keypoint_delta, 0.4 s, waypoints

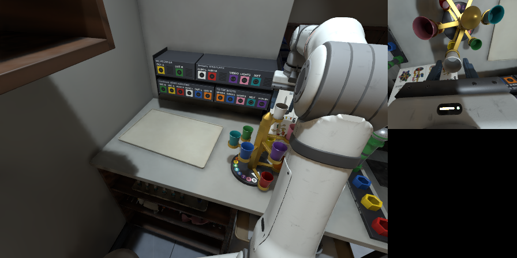R 321 340 546, 0 100 0, -92 0 38, 51. Base. Head -6 39. Camera 621, 0 63 77, 100 0 0

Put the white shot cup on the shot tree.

R504467498499500500499500500 B500500500
